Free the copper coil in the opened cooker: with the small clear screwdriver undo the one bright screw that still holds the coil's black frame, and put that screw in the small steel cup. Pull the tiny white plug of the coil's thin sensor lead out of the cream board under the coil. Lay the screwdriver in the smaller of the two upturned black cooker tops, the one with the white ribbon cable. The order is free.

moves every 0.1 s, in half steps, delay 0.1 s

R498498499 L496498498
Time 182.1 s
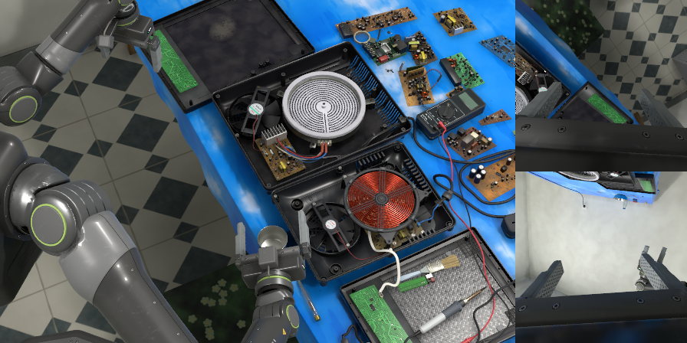C556 R501853460497507600404527495110e477805352 L427844553500600500406500535110e376815507

R503500499498502504500
R512504498498508510493
R531510498494516519500
R551518498490524533493
R564528497486532546500
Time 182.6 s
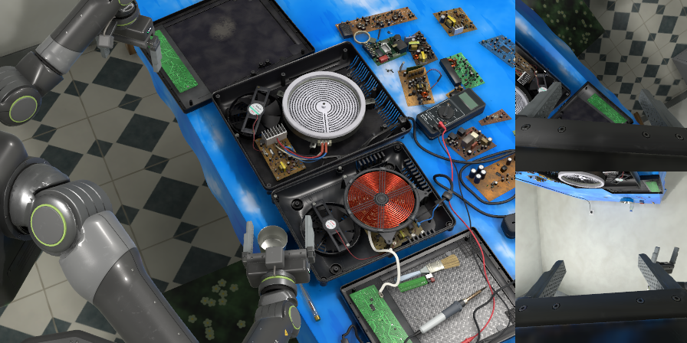C556 R508856460507512599401511506096e478805353 L427844553500600500406500535110e376815507

R575536493485540555493
R575540487485544559500
R570540485485544561493
R562542479486544562500
R552542475489544561493
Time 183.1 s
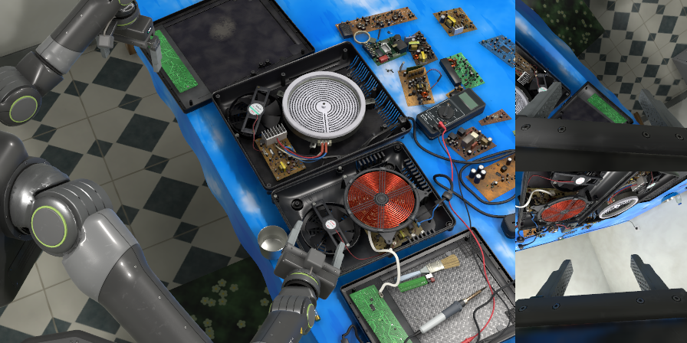C556 R528867457531536588419461544082e482804356 L427844553500600500406500534110e376815507

R542542474491546561500
R533542475493546562493
R519534476494540554500
R511522481495532541500
R505518485496526535500
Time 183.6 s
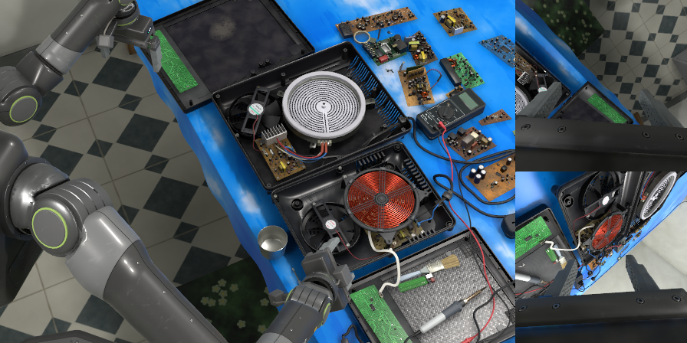C556 R536877451536558573466435568068e485803359 L427844553500600500406500534110e376815507

R502518486496526535493
R497520481496534544500
R494524480496540555492
R486522481495544561500
R479516484496544564493
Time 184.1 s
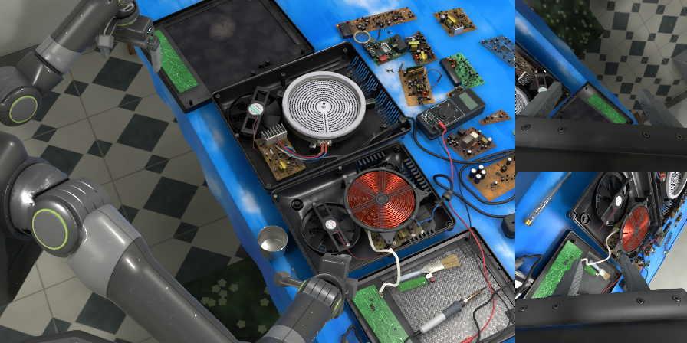C556 R536885446525577559526436572053e489802362 L427844553500600500406500534110e376815507

R471510487496542564500
R465504491495542563493
R460496496495540563500
R459490500495538563495
R460484502495534557500
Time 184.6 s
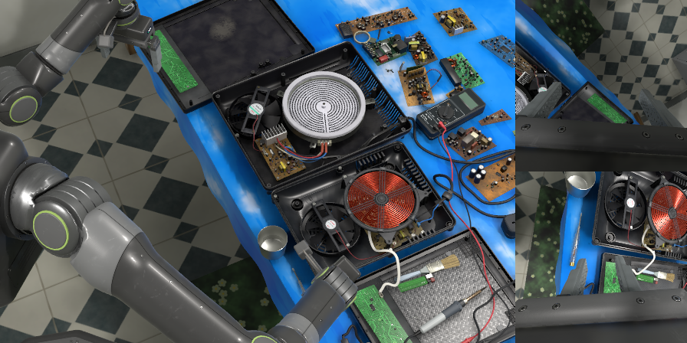C556 R528886444499586551578468554034e492800365 L427844553500600500406500534110e376815507

R464480502496528549500
R473484501498518534500
R482490501498510521500
R491494500
R496496500499502502497
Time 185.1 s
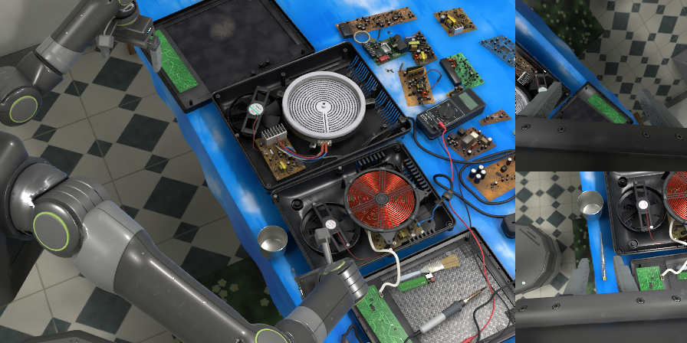C556 R521883445480584550593500538034e494799367 L427844553500600500406500534110e376815507

R498498499500500500500
hold
hold
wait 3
R496496498
R495496496
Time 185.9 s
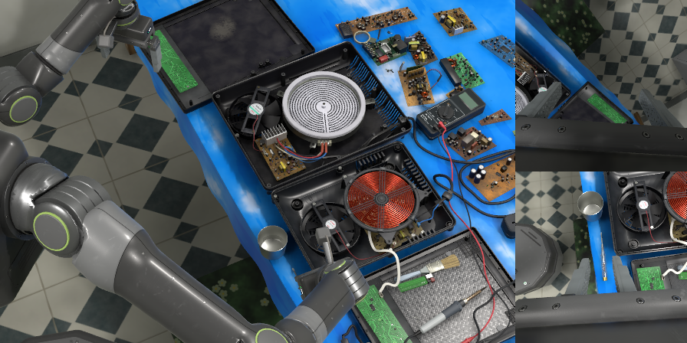C556 R521883445480584550593500538031e494799367 L427844553500600500406500534110e376815507

R495496496
hold
hold
hold
R498506499e498516504 L496506498e501504503
R498520499e498530504 L496522498e501518503
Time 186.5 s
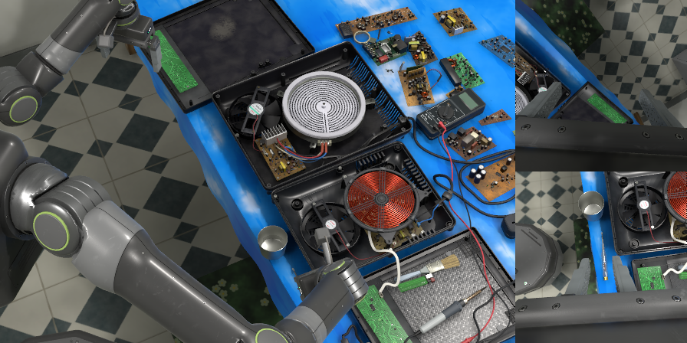C556 R521883445480584550593500538031e494799367 L427845553500600500406500535110e376815506

R496534498e498544504 L497536497e502532501
R498546499e496556505 L499546497e502538501
R498548499e496560505 L498548499e502540501
R496544498e498554504 L496544498e501540503
R496540498e499548502 L496542498e501540503
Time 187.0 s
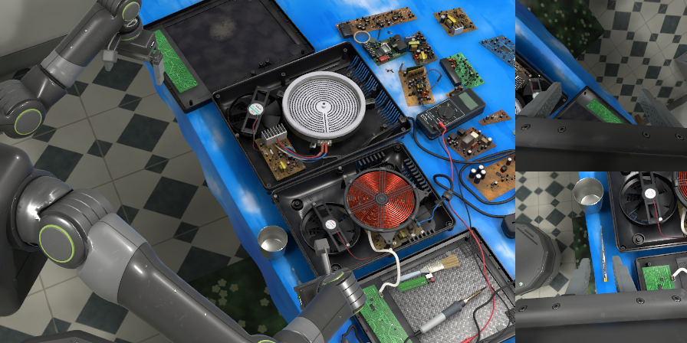C556 R521895445479584550593500538031e493810367 L427856553500600500406500535110e376824506

R496538498e501548503 L496540498e501538503
R498536499e501544503 L496538498e501536503
R498538499e500546504 L498538499e501536503
R498536499e501544503 L498536499e503536503
R498526499e504532502 L496526498e502532505
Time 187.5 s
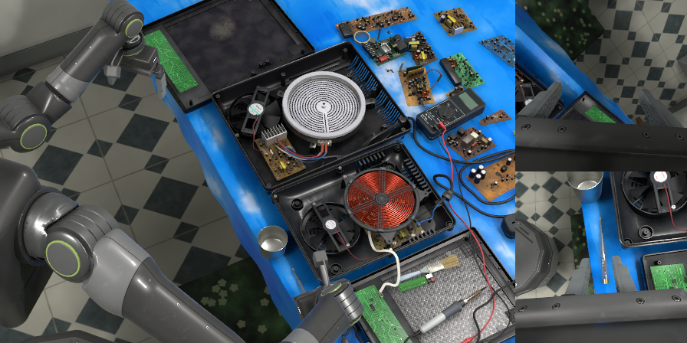C556 R521907445480584550593500538031e493823367 L427869553500600500406500535110e376838506

R499510497 L496510498e503516503
hold
hold
hold
hold
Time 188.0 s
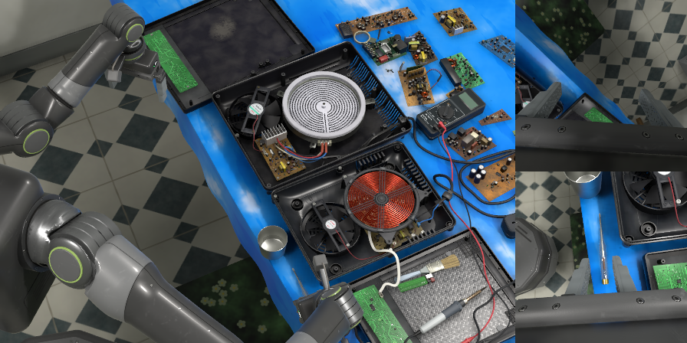C556 R521908445480584550593500538031e494824367 L427870553500600500406500534110e376841507

R497506501500500500497
R499514502
R501526503
R502536501
R500538500
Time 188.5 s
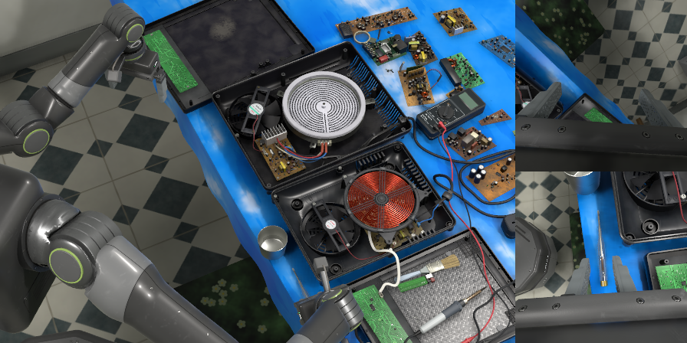C556 R521913446479584550593500538029e493829368 L427870553500600500406500534110e376841507

R498532499501500498497
R496522498
R498514499500500500500
R498506499
hold
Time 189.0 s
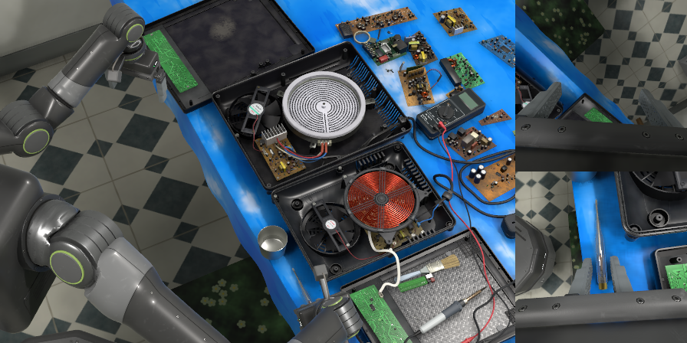C556 R522920446479584551592500538025e490838370 L427870553500600500406500534110e377841507

R498500499500500500475
hold
hold
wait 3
R498490499
R498478499
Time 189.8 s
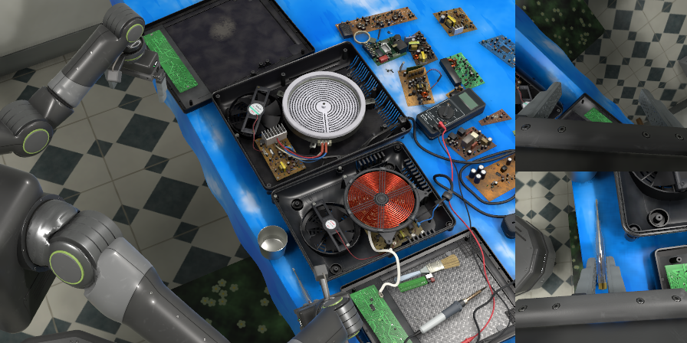C556 R522920446479584550592500538014e490837370 L427870553500600500406500534110e377841507

R498454499
R495436502
R481426514497502503500
R467428531493504510500
R452444551488504517500
